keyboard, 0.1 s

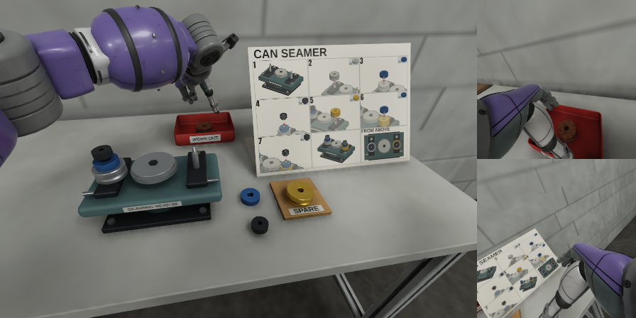R 394 117 188, -64 56 53, 66 4 75, 96, tips 15 -12 123, 21 106 124, 4 106 125, -13 107 122. L -101 230 588, 20 94 29, 74 5 -67, 85, tips 15 4 124, 24 -96 126, 6 -97 126, -10 -40 65. Base. Camera 345, 0 59 81, 100 0 0

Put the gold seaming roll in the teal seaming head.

L> d9 r6 s20 e1
